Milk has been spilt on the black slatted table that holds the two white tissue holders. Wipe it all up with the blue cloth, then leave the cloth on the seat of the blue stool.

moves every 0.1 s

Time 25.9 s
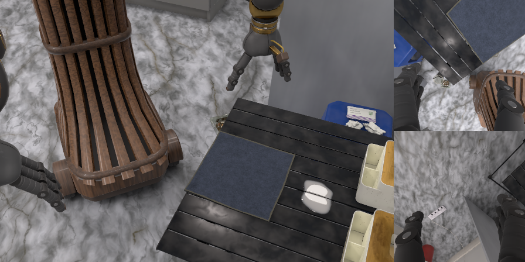C545 R421642347500600500593500538126t500425645i523574647m500574647r477574647e391613421 L535666462500600500407500462126t500576645i523426647m500426647r477426647e523607547

Lt500499500i500501500m500501500r500501500
L499500495500503500500t500491500i500509500m500509500r500509500
L497502488500507500500t500488500i500512500m500512500r500512500
L494504480500511500500t500489500i500511500m500511500r500511500
L492505472500515500500t500491500i500511500m500511500r500511500
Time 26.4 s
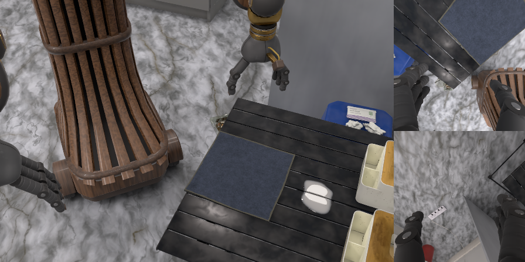C545 R421642347500600500593500538126t500425645i523574647m500574647r477574647e391613421 L533667455500600500403500475108t500564645i523439647m500439647r477439647e517613541

L491505468500517500500t500493500i500511500m500511500r500511500
L491505467500517500500t500494500i500511500m500511500r500511500
L491505468500517499500t500494500i500510500m500510500r500510500
L491505468500518499500t500493499i500504500m500504500r500504500
L491505468500518500500t500492499i500504500m500504500r500504500
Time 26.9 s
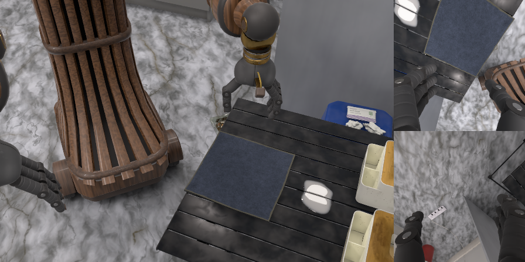C545 R421642347500600500593500538126t500425645i523574647m500574647r477574647e391613421 L529670439500600500400500505087t500556646i523452647m500452647r477452647e501623519

L492505467500517500500i500499500m500499500r500499500
L492505468500517500500t500496501i500505500m500505500r500505500
L491505469499517500500t500499500i500502500m500502500r500502500
L492504473499515500500t500497500
L494503480500511500500t500486499i500506500m500506500r500506500
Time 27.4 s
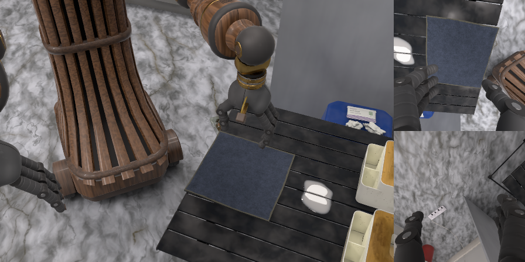C545 R421642347500600500593500538126t500425645i523574647m500574647r477574647e391613421 L524673422500600500407500536078t500550645i523454647m500454647r477454647e493625501

L497502489500506500500t500497500i500499500m500499500r500499500
L499500496t500495500i500502500m500502500r500502500
Lt500504500i500497500m500497500r500497500
hold
hold
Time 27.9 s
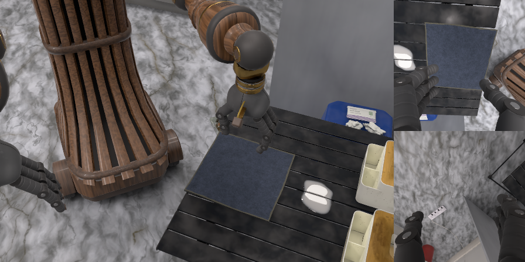C545 R421642347500600500593500538126t500425645i523574647m500574647r477574647e391613421 L523674418500600500409500541074t500546645i523455647m500455647r477455647e492624497

R500502500 L500503500
R500509500e500509500 L500509500e500509501
R500517501e500518500 L500517500e500518501
R500523501e500522501 L500523500e500522501
R500524500e499521501 L500525500e499521501
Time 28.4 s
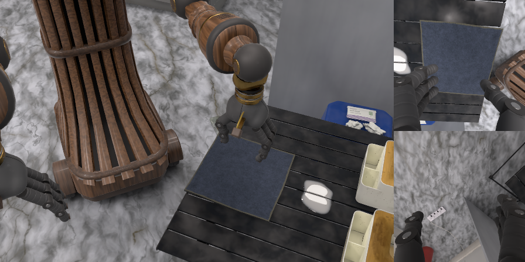C545 R422650347500600500593500538126t500425645i523574647m500574647r477574647e391619422 L524682418500600500409500541075t500547645i523454647m500454647r477454647e492631497

R500522500e499521501 L500523501e499520501
R500519500e500520500 L500519500e500520501
R500516500e500520499 L500516500e500520500
R500510500e501516498 L500510500e500517500
hold
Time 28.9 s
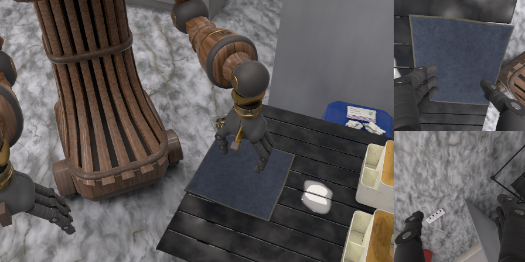C545 R422659347500600500593500538126t500425645i523574647m500574647r477574647e391630422 L523691419500600500409500541075t500547645i523454647m500454647r477454647e492641498

hold
hold
hold
hold
L502510499500501500500
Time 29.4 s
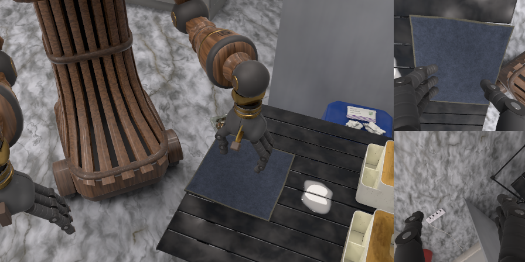C545 R421659347500600500593500538126t500425645i523574647m500574647r477574647e391630421 L524691418500600500409500541075t500547645i523454647m500454647r477454647e492642497

L503520498500502500500
L503522498
L502520498
L501516499
L501512499
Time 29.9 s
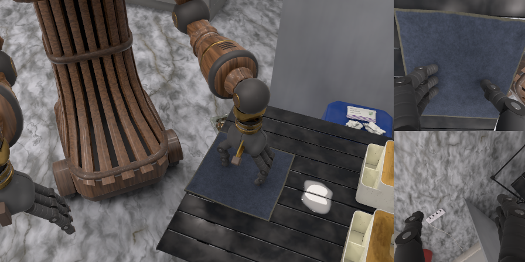C545 R421659347500600500593500538126t500425645i523574647m500574647r477574647e391630421 L525702418500600501409499542075t500547645i523454647m500454647r477454647e492641497

L500509500
L500508500
hold
L499504501500501500500
hold
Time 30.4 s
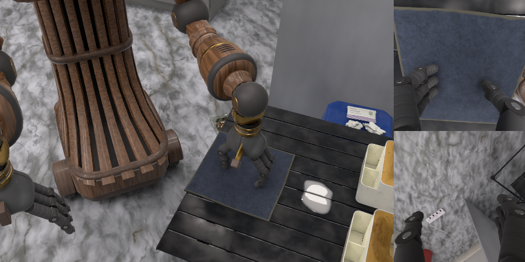C545 R421659347500600500593500538126t500425645i523574647m500574647r477574647e391630421 L525704417501600500410501543075t500547645i523454647m500455647r477455647e492641497

Li500499500m500499500r500499500
Lt500496500i500504500m500504500r500504500
L500502501t500488500i500512500m500512500r500512500
L500501500
Lt500488500i500512500m500512500r500512500
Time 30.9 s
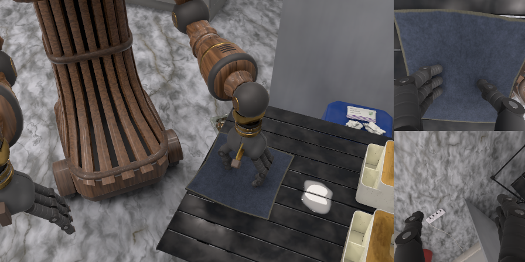C545 R421659347500600500593500538126t500425645i523574647m500574647r477574647e391630421 L525704417501600500410501543058t500539645i523463647m500464647r477464647e492641497

L499501501t500488500i500512500m500512500r500512500
Lt500488500i500512500m500512500r500512500
Lt500488500i500512500m500512500r500512500
Lt500487500i500512500m500512500r500512500
Lt500488500i500505500m500505500r500506500
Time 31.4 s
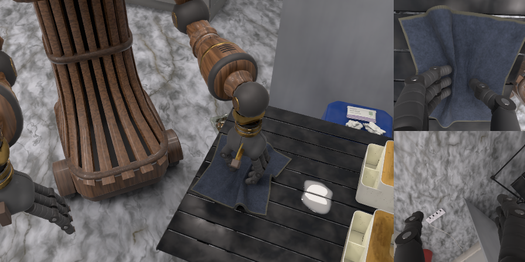C545 R421659347500600500593500538126t500425645i523574647m500574647r477574647e391630421 L525704417500600500410500543027t500524645i523480647m500480647r477480647e492641497

Lt500494500i500506500m500506500r500506500
Lt500498499i500501499m500502499r500502499
Lt500495498i500504499m500504499r500504499
Lt500491497i500505499m500505499r500505499
Lt500490497i500506499m500505499r500505499
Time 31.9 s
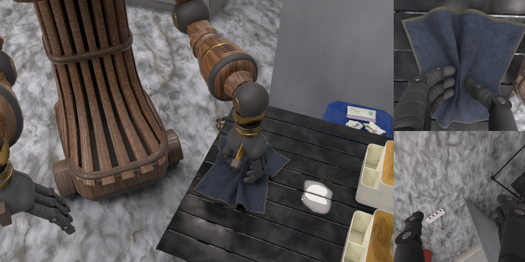C545 R421659347500600500593500538126t500425645i523574647m500574647r477574647e391630421 L525704417500600500410500543013t500516644i523485646m500485646r477485646e492641497

hold
Lm500503499r500503499
Lt500499500m500502500r500502500
Lt500502501m500500501r500501500
hold
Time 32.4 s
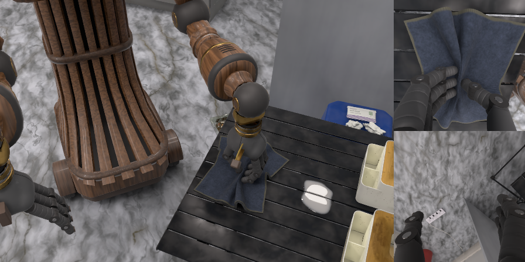C545 R421659347500600500593500538126t500425645i523574647m500574647r477574647e391630421 L525704417500600500410500543006t500512643i523488645m500488646r477489645e492641497

Lt500498500i500502500m500502500r500502500
Lt500496499i500503500
Lm500503499r500503499
Lt500496498i500503499m500503499
Lt500496499r500503499
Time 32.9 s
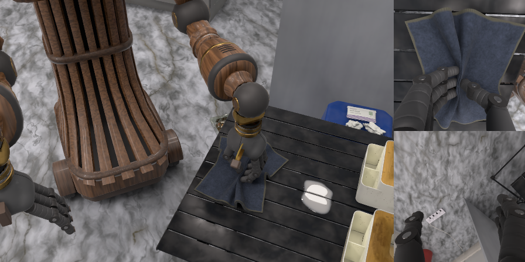C545 R421659347500600500593500538126t500425645i523574647m500574647r477574647e391630421 L525704417500600500410500543002t500509642i523491645m500490645r477491645e492641497

Lr500502500
Li500501500
Li500501500m500503499
L501500499t500497499m500504499r500501500
L510500496499500498500i500501500
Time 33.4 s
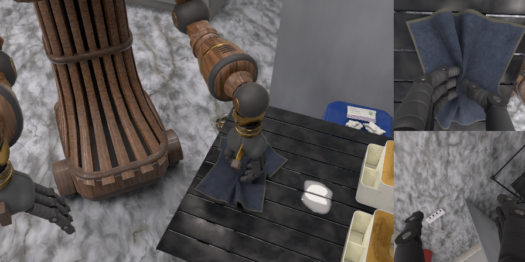C545 R421659347500600500593500538126t500425645i523574647m500574647r477574647e391630421 L525704417500600500410500543001t500508642i523492645m500490645r477493645e492641496

L521500492498500496500i500501500r500501500
L531500488497500495500i500501500
L536501486497500494500t500496499r500501500
L538501486497500493500i500501500m500504499
L538501486497500493500
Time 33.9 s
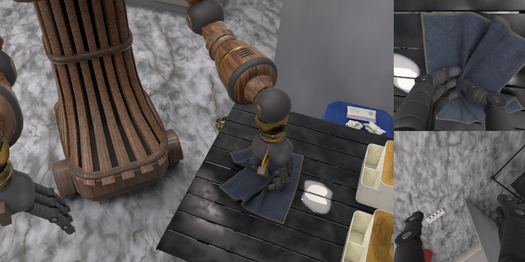C545 R421659347500600500593500538126t500425645i523574647m500574647r477574647e391630421 L544704410511599495410512543000t500508642i523494645m500490646r477494645e502639492

L533501487497500494500m500505499r500501500
L527502489498500496500i500501500
L521502492498500497500
L517502493t500496499m500506498r500501500
L515502493
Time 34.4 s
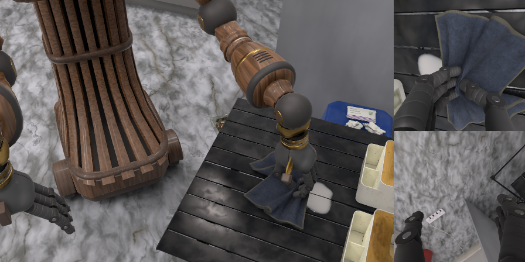C545 R421659347500600500593500538126t500425645i523574647m500574647r477574647e391630421 L557704405517598492411519542000t500507642i523494645m500490647r477495645e509636486

L515502493500500499500i500501500
L515502493500500498500r500501500
L515502494
L515502493499500499500m500507498
L515502493
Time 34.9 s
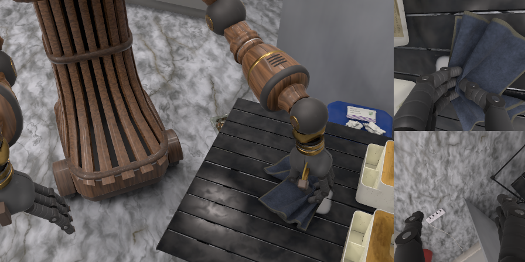C545 R421659347500600500593500538126t500425645i523574647m500574647r477574647e391630421 L565704401519598491412521542000t500507643i523495645m500490647r477496645e514632481

L515502493500500499500t500496498
L515502493500500499500i500501500
L515502494499500499500
L515502493499500499500
L515502493
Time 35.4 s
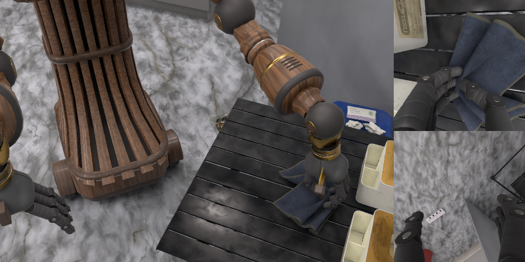C545 R421659347500600500593500538126t500425645i523574647m500574647r477574647e391630421 L574704397520597490412522542000t500507642i523496645m500490647r477496645e519628475

L515502493500500499500
R500500500 L514502493499500498500
L513502494
L509501496
hold
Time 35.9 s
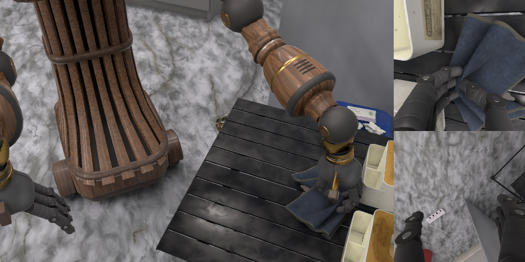C545 R421659347500600500593500538126t500425645i523574647m500574647r477574647e391630421 L580704394522597490412524542000t500507642i523496645m500490647r477496645e523623469

hold
hold
L491501493
L482501487
L474501490
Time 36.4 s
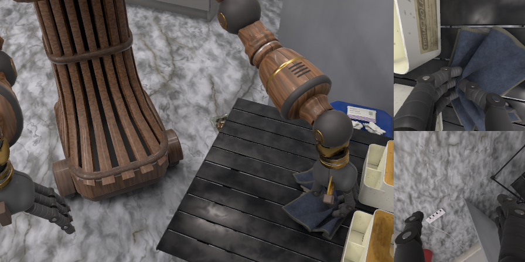C545 R421659347500600500593500538126t500425645i523574647m500574647r477574647e391630421 L575704391522597490412524542000t500507642i523496645m500490647r477496645e521623467

L470501498t500496499
L473501511
L478501520
L489501527r500501500
L501501529m500508497
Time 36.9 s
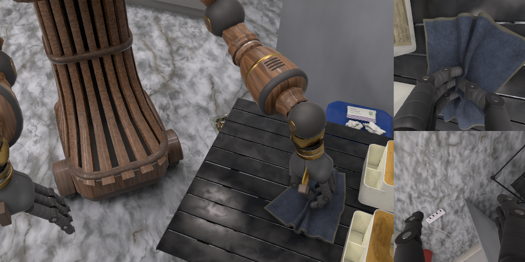C545 R421659347500600500593500538126t500425645i523574647m500574647r477574647e391630421 L565704397522597489412525542000t500506642i523496645m500489647r477496645e513632478

L514501525
L522501517t500496498
L527501506
L528501495
L522501483
